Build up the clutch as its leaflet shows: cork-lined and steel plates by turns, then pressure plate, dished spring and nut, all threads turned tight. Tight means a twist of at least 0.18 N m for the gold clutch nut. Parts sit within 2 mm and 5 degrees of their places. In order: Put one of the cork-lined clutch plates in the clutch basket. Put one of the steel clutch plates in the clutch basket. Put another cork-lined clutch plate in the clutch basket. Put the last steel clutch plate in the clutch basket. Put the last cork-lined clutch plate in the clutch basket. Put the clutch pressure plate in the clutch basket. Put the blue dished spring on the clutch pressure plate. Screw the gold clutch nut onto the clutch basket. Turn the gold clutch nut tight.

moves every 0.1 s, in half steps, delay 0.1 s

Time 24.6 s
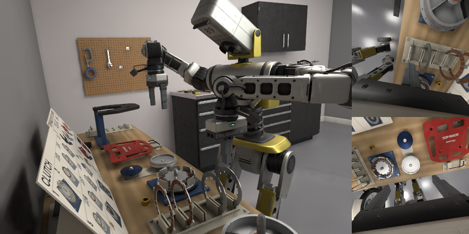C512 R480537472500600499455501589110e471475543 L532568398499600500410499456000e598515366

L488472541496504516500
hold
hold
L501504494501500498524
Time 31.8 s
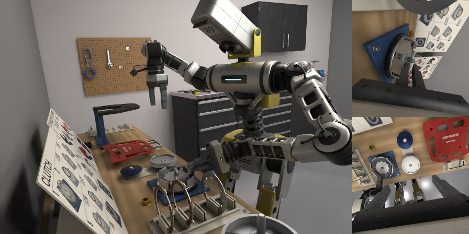C512 R480537472500600499455501589110e471475543 L505586430404528493472404498018e596551376

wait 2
L503502499
L507502499
L516502499e506494496
L525500499501500498500
L534500499503500495500
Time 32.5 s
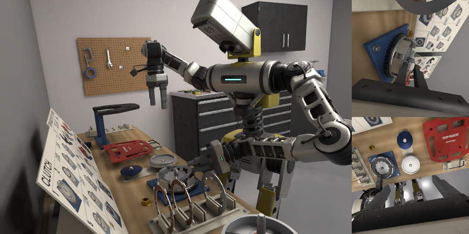C512 R480537472500600499455501589110e471475543 L506586430404528493472404498018e596550376

L530492495504496487500
L517480488506492479500
L500460482507492472500
L490454479508492466500
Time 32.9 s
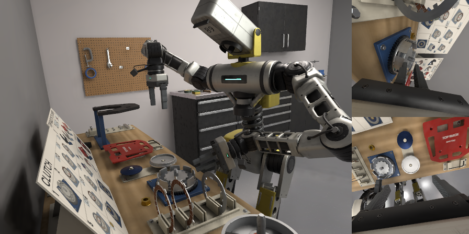C512 R480537471500600499455500589110e471475543 L511584429407536491464407495018e598547374

L489452477510490462500
L493454474510490462500
L493460465510490462500
L490466453510490462500
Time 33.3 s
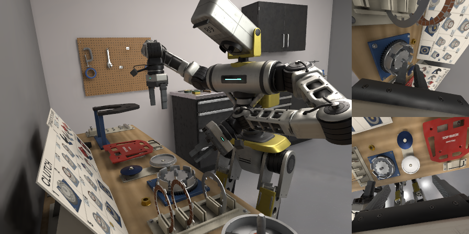C512 R480537472500600499455500589110e471475543 L509575425418556489445418487018e592533370

L488468443510490462500
L488468440510490462500e496424494
L485470441510490462500e490438497
L483476440510490462500
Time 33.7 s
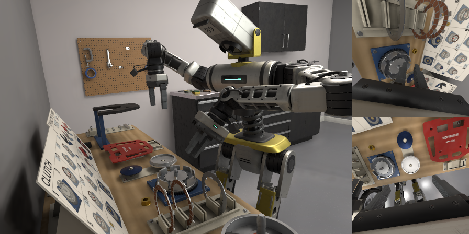C512 R480537472500600499455500589110e471475543 L507566412440579489425439476018e590517367

L482486437510490462500
L481496435510490462500
L481500435512490463500
L482502433510490462500
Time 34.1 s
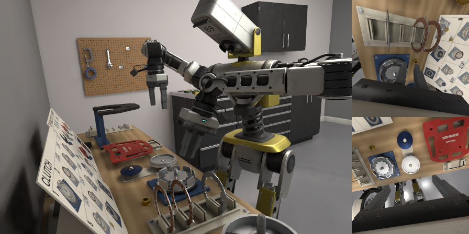C512 R480537472500600500455500589110e471475543 L503563399465593492413464466018e585510368

L482504433509490464500
L480506436508490466500
L486514448507492472500
L490526466504494482500
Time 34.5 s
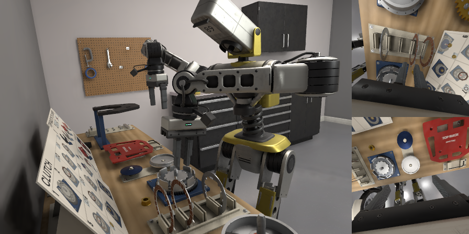C512 R480537472500600499455500589110e471475543 L499563386488599497410488459018e575509372

L496536480500496491500
L497540492499498497500
L499536497
L500528500
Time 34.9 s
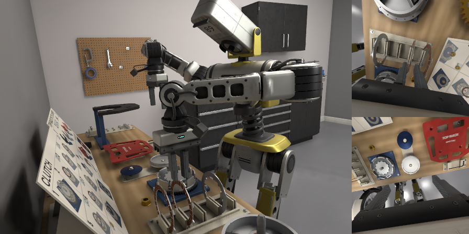C512 R480537472500600499455500589110e471475543 L498569380500600500411500455018e569512375

L501516498
L501508498
hold
hold
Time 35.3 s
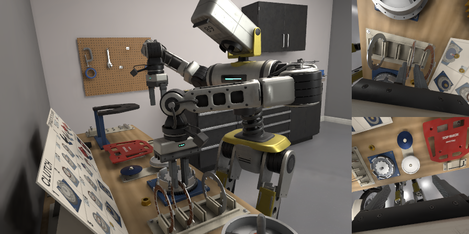C512 R480537472500600499455501589110e471475543 L498574380500600500411500455018e570514375

hold
L500500500500500500482
hold
hold
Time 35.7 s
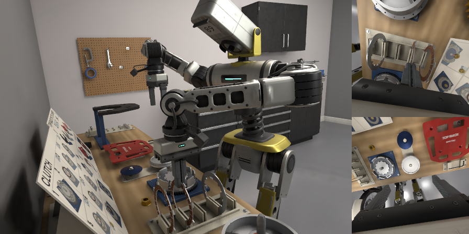C512 R480537472500600499455501589110e471475543 L498574380500600500411500455002e570514375

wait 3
L500488500
L499472502e499478502
L497454505499500502500
L496442513497502505500
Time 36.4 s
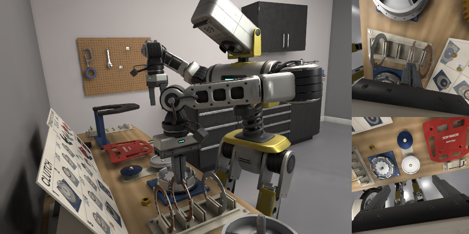C512 R480537472500600499455501589110e471475543 L498570380500600500411500455002e570512375

L489444535497504514500
L483454556495506524500
L478460574492508530500
L477464582492510534500
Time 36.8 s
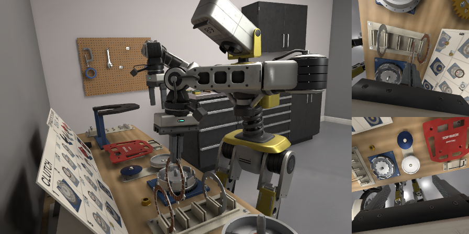C512 R480537471500600499455501589110e471475543 L495559389487599496410486458002e572507374

L480474580491510536500
L489484571491510536500
L504500558491510536500e523498489
L517514547491510536500e532510485
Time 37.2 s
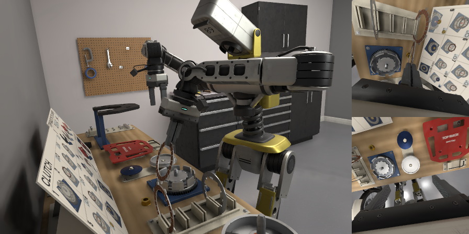C512 R480537472500600499455501589110e471475543 L491554405461592491414460467002e574506373

L523522538491510536500
L524528537492510534500
L522530536492510534500
L522530536491510536500
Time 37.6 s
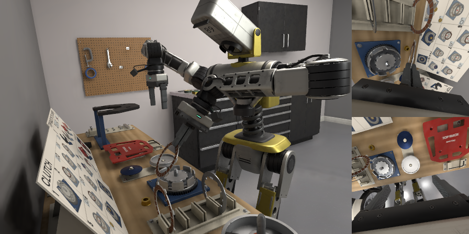C512 R480537472500600499455501589110e471475543 L496559414438577489426437476002e581510370

L522530536491510536500
L521532535491510536500
L519532534490510538500
L519532534490510538500
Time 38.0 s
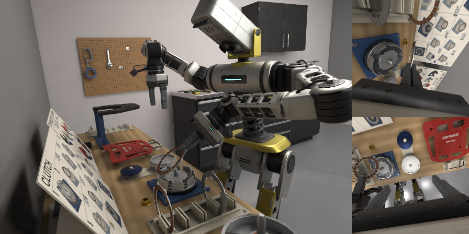C512 R480537472500600499455501589110e471475543 L501566421419558489444418486002e586523369

L517534533490510538500
L517536533491508536500e525572517
L513536527492506530500
L511532519494506521500
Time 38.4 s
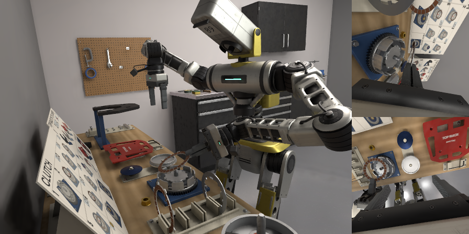C512 R480537471500600499455501589110e471475543 L505574429406534492466406495002e592539372

L506524510
L503516504498502504500
L497508501
L498504499
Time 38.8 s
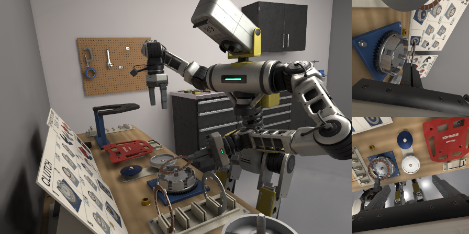C512 R480537472500600499455501589110e471475543 L506579431404527493473404498002e594546374

hold
hold
L500504500
L500508500
L500512500
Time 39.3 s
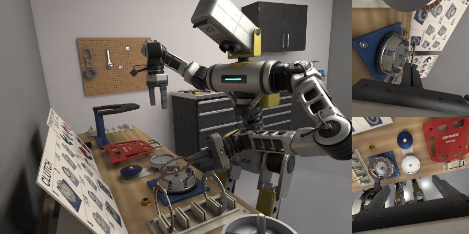C512 R480537472500600499455501589110e471475543 L506580430404527493473404498002e594546374

L498514499
L498518499
L500520500
L502518501
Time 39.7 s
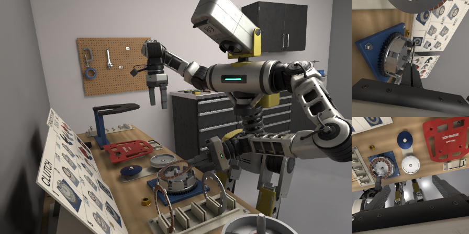C512 R480537472500600499455501589110e471475543 L505583430404527493473404498002e595548375

L500516500
L500512500
L500508500
L501504498500498500500
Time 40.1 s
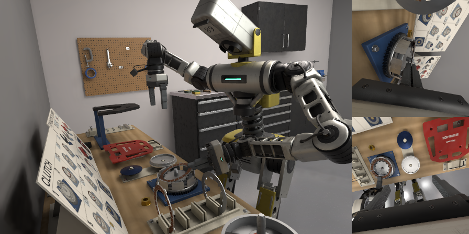C512 R480537472500600499455501589110e471475543 L505586430404527494473404498002e595549376

hold
hold
L501500498500500500516
hold
hold
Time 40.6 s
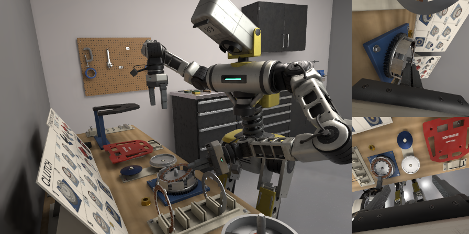C512 R480537472500600499455501589110e471475543 L505586430404527494473404498004e595550376

hold
hold
hold
L506500501
L513500502
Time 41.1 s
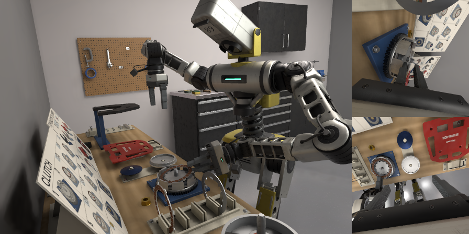C512 R480537472500600499455501589110e471475543 L505586430404527493473404498018e595550376

L521500502e508496497
L530500502499498497500
L530494497503496490500
L522484491505494480500
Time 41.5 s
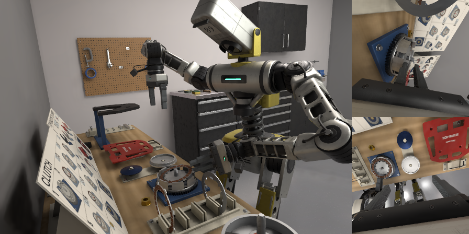C512 R480537472500600499455501589110e471475543 L509585431404526493474404498017e597549375

L507468486506494474500
L495458484509492469500
L488454483508490466500
L483454480509492464500
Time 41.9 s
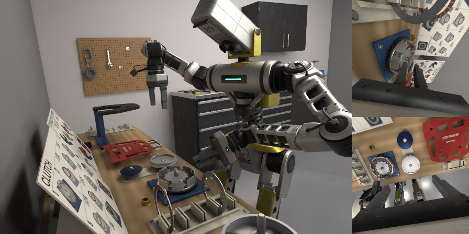C512 R480537472500600499455501589110e471475543 L511580428411544490457410491018e596542372

L488458474509492464500e465420485
L505464467509490464500
L519468462510490462500
L527470460512490463500
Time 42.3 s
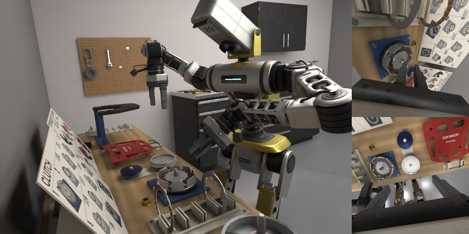C512 R480537472500600499455500589110e471475543 L509571422426566488436425483018e589526369

L528472458511490465500
L528474458509490464500
L522480457510490462500
L516488454510490462500
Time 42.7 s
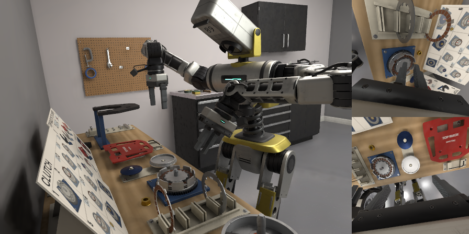C512 R480537472500600499455500589110e471475543 L515564413446584489421445472018e594514367

L513496453509490464500
L511500452509490464500
L511504452511492465500
L512504450511492465500
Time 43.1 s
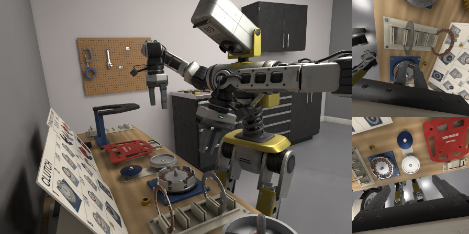C512 R480537472500600499455500589110e471475543 L518563403471595493412470463018e594509367

L510506453508490466500
L509510460505492471500
L507520472504494479500
L505532485504496488500
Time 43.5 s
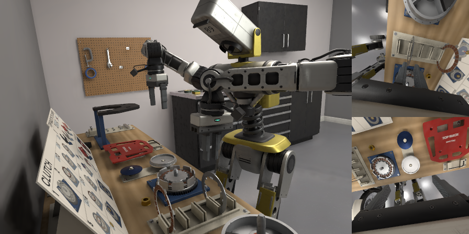C512 R480537472500600499455501589110e471475543 L520564394495600499410495456018e590508367

L501540494
L499542497e497510501
Re500500500 L500536500
L500524500
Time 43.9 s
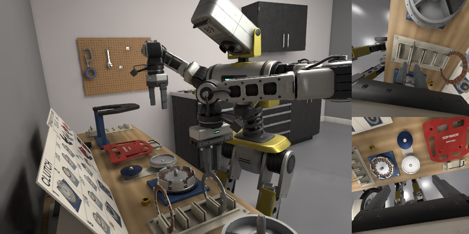C512 R480537471500600499455501589110e471475543 L521572391500600500411500455018e589511368

L500516500
L500510500
hold
hold
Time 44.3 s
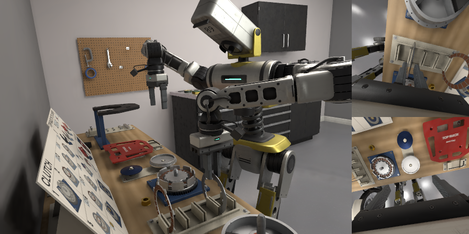C512 R480537472500600500455500589110e471475543 L521576391500600500411500455018e589512368

hold
L500500500500500500482
hold
hold
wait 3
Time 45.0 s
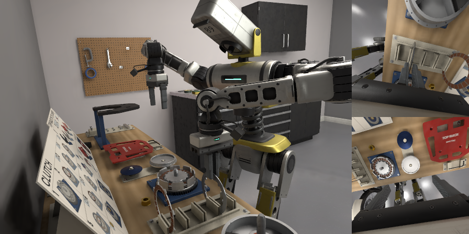C512 R480537472500600499455501589110e471475543 L521576391500600500411500455001e589512368

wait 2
L500488500
L500472500
L497452505499502502500
L496440513497502505500
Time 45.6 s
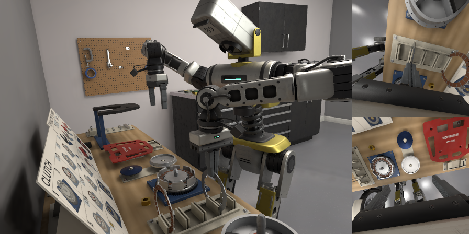C512 R480537471500600499455501589110e471475543 L521573392500600500411500455001e589511368

L489442535495504515500
L483450556493506523500
L478456574493508532500
L475462581491510536500
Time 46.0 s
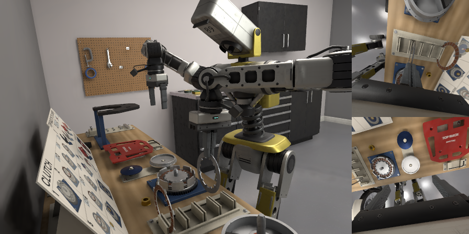C512 R480537472500600499455500589110e471475543 L519561399490599497410489458001e589506368

L477470578491510536500
L480480566491510536500
L486498546491510536500
L488514532491510536500
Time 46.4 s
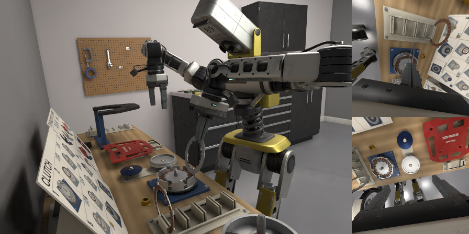C512 R480537472500600499455501589110e471475543 L514555413467594492413466465001e585504369

L487524522491508536500
L484526519491510536500
L478528518491510536500
L473528518490510538500
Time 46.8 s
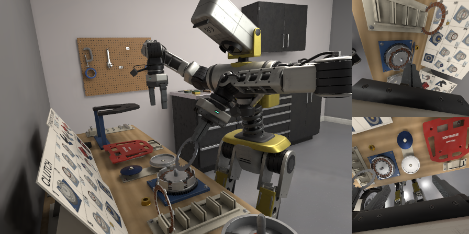C512 R480537472500600499455501589110e471475543 L511559420440579488425439475001e586510368

L473530518490510538500
L479530519490510538500
L492532521490510538500
L503534521490510538500
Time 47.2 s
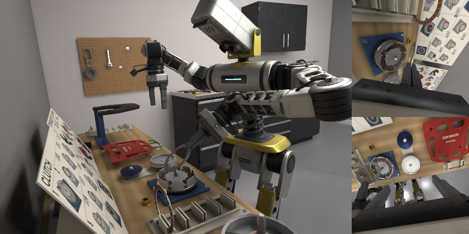C512 R480537472500600499455501589110e471475543 L505565424420559488443419485001e586524369

L504534520491510536500
L498534517491508536500e520560514
L497534514492506530500
L500534513494506521500
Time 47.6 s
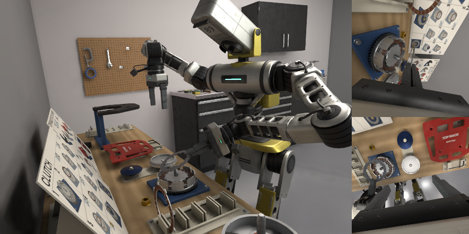C512 R480537472500600499455501589110e471475543 L505573428407535491466406494001e590538372

L501526507496504512500
L501516503
L500508500
hold
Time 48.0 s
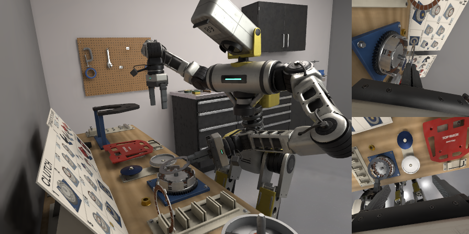C512 R480537472500600499455501589110e471475543 L505579430403525493475403498001e592545374

hold
hold
L498504499
L497510501
L499516502
